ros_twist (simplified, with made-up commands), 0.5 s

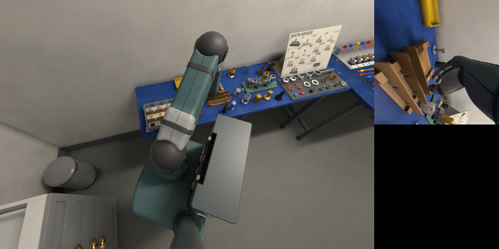R -29 -603 76, -54 -38 -75, 57 -82 0, 15, tips 15 34 125, 21 65 125, 4 65 125. Base. Head -71 62. Camera -39 112 856, 15 -44 -88, -95 -33 0

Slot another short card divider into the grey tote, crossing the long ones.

twist: {linear: {x: 0.018, y: 0.000, z: -0.037}, angular: {x: 0.04, y: -0.07, z: -0.03}}
gripper: {position: 0.015}
thumb: {thumb_x: 0.000, thumb_y: 0.000, thumb_z: 0.000}
index: {index_x: 0.000, index_y: 0.000, index_z: 0.000}
middle: {middle_x: 0.000, middle_y: 0.000, middle_z: 0.000}
cmd_vel: {linear: {x: 0.000, y: 0.000}, angular: {z: 0.000}}
head: {pan: 0.00, tilt: 0.00}
